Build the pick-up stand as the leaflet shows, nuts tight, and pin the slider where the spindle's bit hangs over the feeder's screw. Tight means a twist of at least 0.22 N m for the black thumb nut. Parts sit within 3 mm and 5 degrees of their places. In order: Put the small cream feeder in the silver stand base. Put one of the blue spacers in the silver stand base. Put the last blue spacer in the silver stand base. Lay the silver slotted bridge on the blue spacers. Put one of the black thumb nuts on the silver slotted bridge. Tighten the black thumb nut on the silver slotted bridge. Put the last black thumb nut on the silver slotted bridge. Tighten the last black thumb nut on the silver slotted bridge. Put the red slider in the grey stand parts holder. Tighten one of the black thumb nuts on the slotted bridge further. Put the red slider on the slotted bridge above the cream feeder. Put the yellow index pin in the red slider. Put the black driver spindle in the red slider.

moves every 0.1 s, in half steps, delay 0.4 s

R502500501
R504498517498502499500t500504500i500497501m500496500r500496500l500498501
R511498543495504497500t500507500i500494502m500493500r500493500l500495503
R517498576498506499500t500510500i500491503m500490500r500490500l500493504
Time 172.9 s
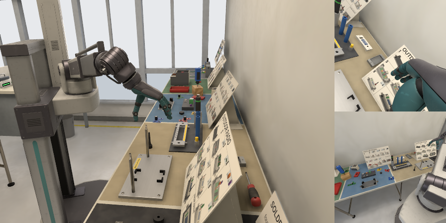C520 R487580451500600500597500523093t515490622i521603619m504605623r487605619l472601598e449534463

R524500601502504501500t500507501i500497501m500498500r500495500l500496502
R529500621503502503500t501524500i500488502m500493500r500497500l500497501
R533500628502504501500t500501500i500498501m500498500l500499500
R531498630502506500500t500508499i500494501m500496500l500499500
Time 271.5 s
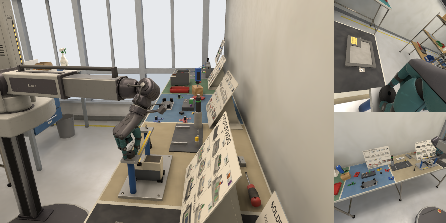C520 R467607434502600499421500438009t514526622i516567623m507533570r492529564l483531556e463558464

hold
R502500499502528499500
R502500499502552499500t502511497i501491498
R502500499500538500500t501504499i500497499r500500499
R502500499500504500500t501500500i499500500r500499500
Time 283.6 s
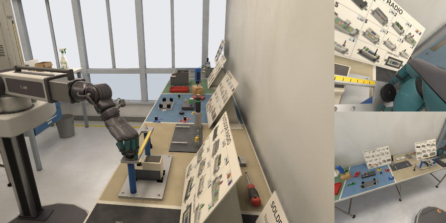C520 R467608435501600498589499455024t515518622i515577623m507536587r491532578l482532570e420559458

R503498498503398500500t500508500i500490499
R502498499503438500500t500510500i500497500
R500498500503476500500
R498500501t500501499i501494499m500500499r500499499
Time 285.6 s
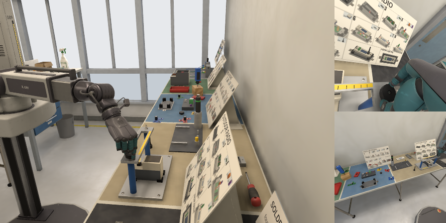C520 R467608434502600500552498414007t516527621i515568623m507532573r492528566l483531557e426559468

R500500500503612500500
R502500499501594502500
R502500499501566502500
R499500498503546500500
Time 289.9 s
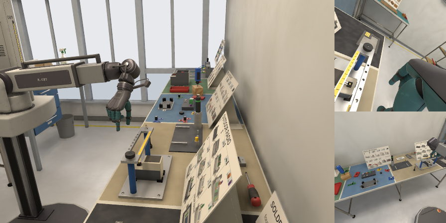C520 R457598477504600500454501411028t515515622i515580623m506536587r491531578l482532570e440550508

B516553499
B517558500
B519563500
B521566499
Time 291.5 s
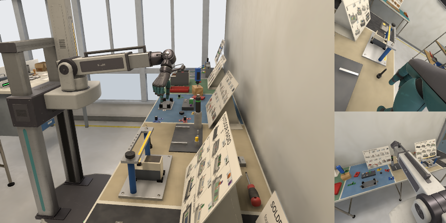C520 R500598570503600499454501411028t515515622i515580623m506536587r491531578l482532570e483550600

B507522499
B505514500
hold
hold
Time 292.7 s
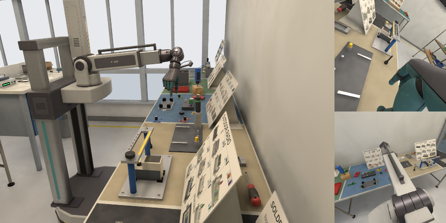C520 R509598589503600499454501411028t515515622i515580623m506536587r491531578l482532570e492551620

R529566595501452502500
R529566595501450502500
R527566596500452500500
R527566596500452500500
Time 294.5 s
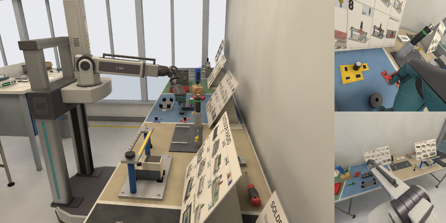C520 R523632639500600500537500407028t515515622i515580623m506536587r491531578l482532570e485578659

R502520499
R502542499501500502500
R502554499
R502554499t500501500i500498500
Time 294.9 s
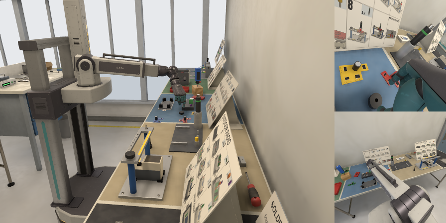C520 R523632639500600500537500407028t515515622i515580623m506536587r491531578l482532570e485578658

R502542499t500502500i500497500
R499528498t500507499i500492500m500499498r500500497l501500499
R500512497t500501500i500499500m500501500r500500499l501500501
Rt500502500i500497500m500501500l501500500
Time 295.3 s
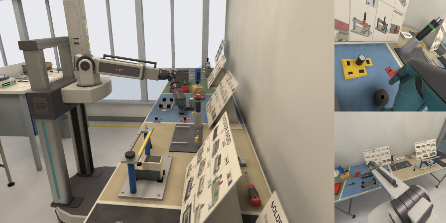C520 R523642639500600500537500407027t515515622i515580623m506536587r491531578l482532570e486586658

Rt500498501i500503500l500501501
Rt500500501i500496500
Rt500503500i500495500
Rt500506500i500494500
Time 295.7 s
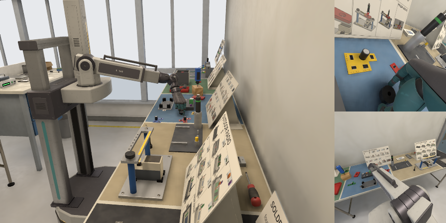C520 R523646639500600500537500407022t515519622i515575623m506537586r491531578l482532570e486590658

Rt500506500i500494500
Rt500505500i500494500
Rt500505499i500494499
Rm500499500
Rt500509497i501491498m500498497r500499496l501499498
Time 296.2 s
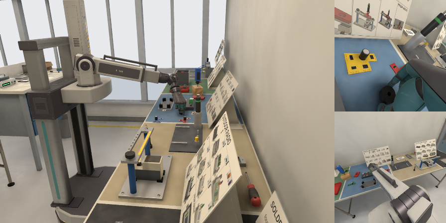C520 R523646639500600500537500407015t515523622i515569623m506537586r491531578l482533570e486589658

Rt501513496i502487497m500498496l502499496
Ri502488498m500498496r501499496
Rm500498496r501499496l502500496
Rm500498496r500499496l501499496
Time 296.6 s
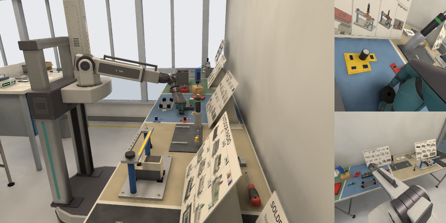C520 R523646639500600500537500407013t515524622i515567623m506536586r491531578l482532570e486589658

Rt501511497i502487497m500499496r500499496l501499496
Rm500499496r500499496l501499496
Rm500499496r500499496l501500496
Ri501488498m500499496r500499496
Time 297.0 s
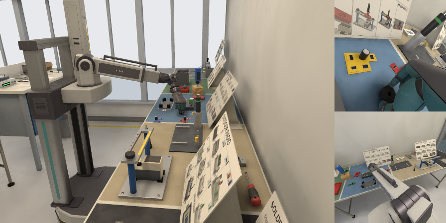C520 R523646639500600500537500407010t515525622i516567623m507533580r492530573l483531564e486589658

Rm500499496r500499496
R499488496500498500500m500500496r500500496l500501498
R499466491
R495450469500492500500
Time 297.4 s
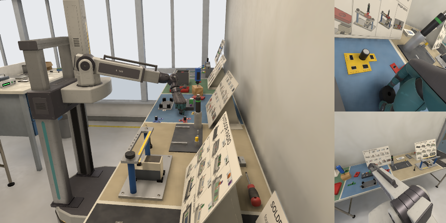C520 R523646639500600500537500407010t515525622i516566623m507532576r492529569l484530559e486589658

R490446434500484500500m500500498r500500497
R482452402500478500500
R478458383500472500500
R478464376500470500500
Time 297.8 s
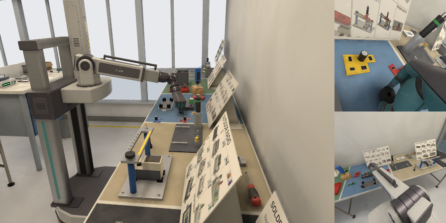C520 R523641638500600500539500408010t515524622i515566623m507532572r492528565l483531556e484584656

R480464369500470500500
R483464370499472498500
R486464370499472498500
R483466372499472498500
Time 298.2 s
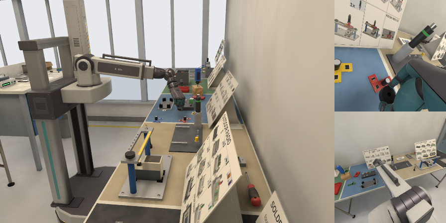C520 R519631617499600500554501416010t515524622i515565623m507532570r492528564l483531556e475576634

R475466373499472498500
R463466376498472501500
R451466380498470501500
R443464386499470498500
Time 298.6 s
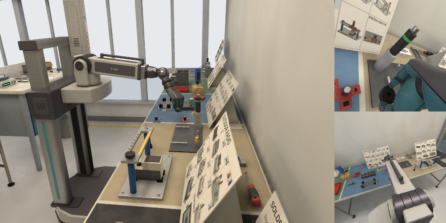C520 R515624590499600501571501429010t515524622i515565623m507532570r492528564l483531556e468570610

R439464387499470498500
R440464385498470501500
R444464383498470501500
R448464382498470501500
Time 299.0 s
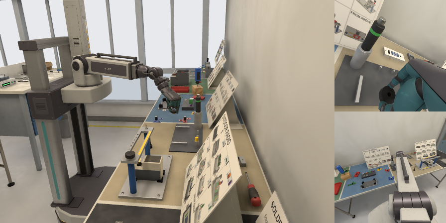C520 R505615562500600501585501448010t515524622i515565623m507532570r492528564l483531556e458564586

R450464381500468500500
R454464380500468500500
R458464380498470501500
R461466380498472501500
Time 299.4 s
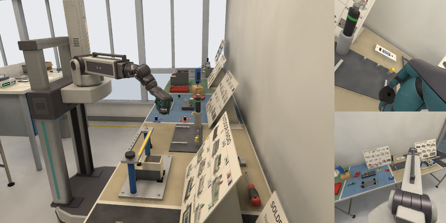C520 R492608538500600500595500468010t515524622i515565623m507532570r492528564l483531556e447558561

R465472385500472503500
R471490400501476502500
R480512431500482500500
R489522461
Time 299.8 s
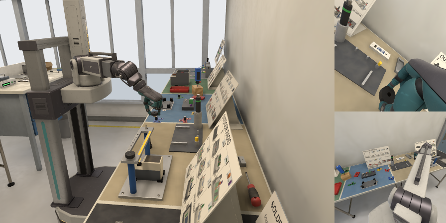C520 R482600512500600500599500490010t515524622i515565623m507532570r492528564l483531556e441552533

R497514485498496501500
hold
hold
hold
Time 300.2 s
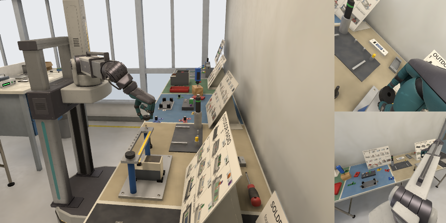C520 R477601496500600500600500504010t515524622i515565623m507532570r492528564l483531556e438552514

hold
hold
R504500502
R503500505
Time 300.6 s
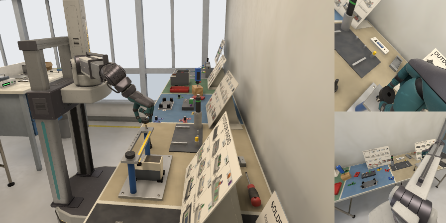C520 R477601496500600500600500504010t515524622i515565623m507532570r492528564l483531556e438553514

hold
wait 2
R503500498
R503502498
R504506499
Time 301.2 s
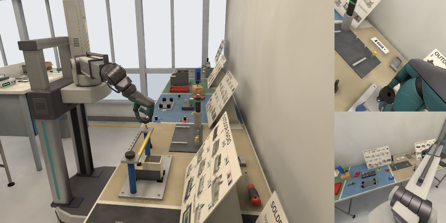C520 R477601497500600500600500504010t515524622i515565623m507532570r492528564l483531556e438553514

R503508500
R503510500
R503510500
R503510500
R501510502
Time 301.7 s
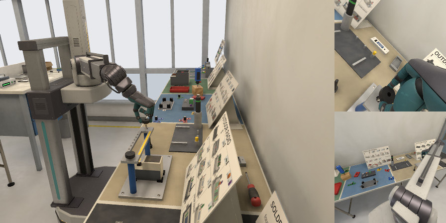C520 R478602496500600500600500504010t515524622i515565623m507532570r492528564l483531556e439554514

R501512502
R503512500
R503510500
R503510500
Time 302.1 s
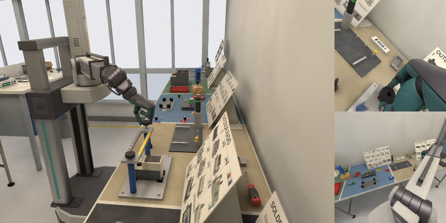C520 R478604496500600500600500504010t515524622i515565623m507532570r492528564l483531556e439555514

R503508500
R503500500
hold
hold
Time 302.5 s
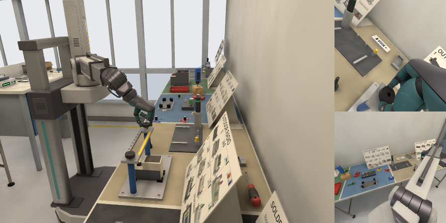C520 R477606496500600500600500504010t516523622i516565623m507532570r492528564l483531556e439557514

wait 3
R503502500500544500500
R502502499500586500500t500514497
R500500500500606500500
R502502499498606501500t501515496i501489497
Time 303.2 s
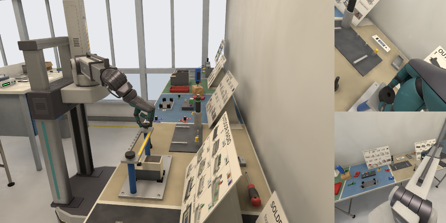C520 R478606496500600500600500501010t516523622i516564623m507532570r492528564l483531556e439557514

R502502499497606500500t502515496
R500502500497606500500
R500500500498608501500
R502500499500608503500
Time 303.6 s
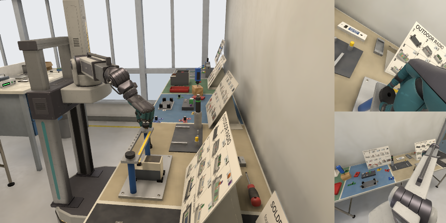C520 R477607496500600501580501441010t514524622i515565623m507532570r492528564l483531556e440557530

R502502499497608502500t503513497i502486497
R500500500497608502500
R501500502500608503500
R501502502500606503500
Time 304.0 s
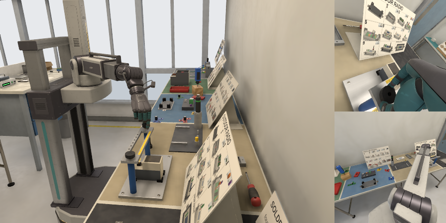C520 R477607496501600501507501400009t514525621i515566622m507532570r492528564l483531556e453557541

R501502502500608503500
R501500502501608504500
R501500502502608503500
R501502502501600502500t501510498i501489498
